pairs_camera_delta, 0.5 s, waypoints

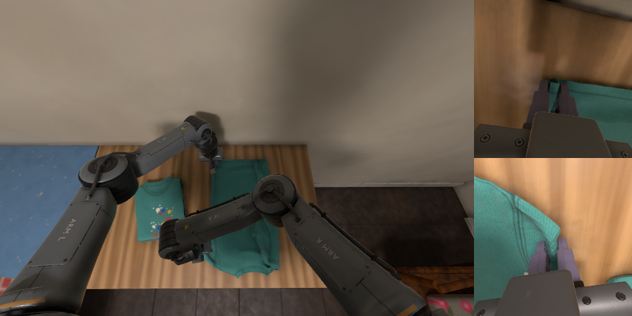R -129 347 722, 9 40 91, -98 20 1, 16. L -103 20 869, 6 38 92, 100 -3 -5, 15. Base. Head 0 66. Camera 816, 0 -41 -91

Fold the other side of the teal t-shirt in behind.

R: position x=+6 y=+0 z=+2 rotation rx=-0.2 ry=-0.6 rz=+0.1 grip=-8 | L: position x=+5 y=+2 z=+1 rotation rx=+0.1 ry=+0.1 rz=+0.8 grip=-7 | base forward=+0 left=+0 turn_left=+0.0 | head pan=-0.6 tilt=-0.1
